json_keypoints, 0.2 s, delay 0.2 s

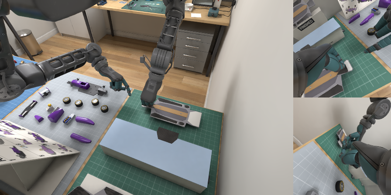R 118 -25 909, 18 -42 -89, 98 5 17, 0, tips 33 78 95, 29 110 121, 6 40 64, -10 38 58. L 274 -12 902, -10 22 -97, 3 98 21, 0, tips 15 -49 122, 16 -60 124, 6 -45 62, -10 -43 56. Base. Camera 468 -461 1470, -27 62 -74, 92 38 -2
{"right": {"points": [96.1, 25.7, 1016.0, 107.8, -25.1, 907.4, 127.5, -24.0, 910.9], "thumb": [33.0, 78.4, 94.7], "index": [28.8, 109.8, 121.5], "middle": [5.6, 40.1, 64.0], "ring": [-10.0, 37.6, 58.4]}, "left": {"points": [285.8, -38.0, 1018.6, 274.3, -2.2, 904.2, 273.7, -21.7, 899.9], "thumb": [15.3, -48.5, 121.8], "index": [15.8, -59.6, 124.0], "middle": [6.5, -45.0, 62.3], "ring": [-10.0, -43.0, 55.5]}, "base": [0.0, 0.0, 0.000]}

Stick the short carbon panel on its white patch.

{"right": {"points": [96.0, 25.7, 1016.2, 107.6, -25.0, 907.6, 127.3, -23.9, 911.0], "thumb": [32.7, 77.9, 94.4], "index": [28.5, 109.2, 121.4], "middle": [5.6, 40.1, 63.9], "ring": [-10.0, 37.7, 58.3]}, "left": {"points": [300.2, -36.9, 1017.2, 277.0, -1.2, 904.6, 276.0, -20.7, 900.4], "thumb": [16.5, -56.1, 118.6], "index": [17.3, -48.8, 120.0], "middle": [6.4, -45.0, 62.3]}, "base": [0.1, 0.0, 0.000]}
